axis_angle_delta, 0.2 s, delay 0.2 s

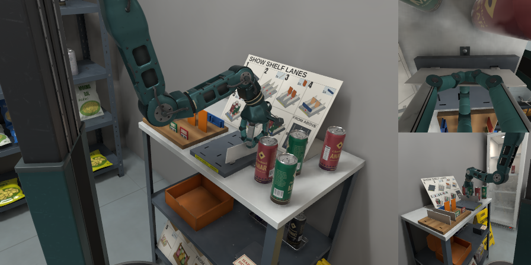R 455 127 69, -6 -2 -100, -100 -7 6, 0, tips 0 -5 150, 5 3 150, -9 5 152. Base. Camera 190 -748 600, 9 87 -48, 100 -9 2

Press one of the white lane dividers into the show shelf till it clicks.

position: -0.3 -0.1 -1.4; rotation: -0.69 0.72 0.07 0.5; gripper: 5.4; thumb: 0.0 3.3 -2.9; index: -4.0 -2.3 -4.6; middle: 4.3 -2.5 -4.7
base: 0.0 0.0 0.0
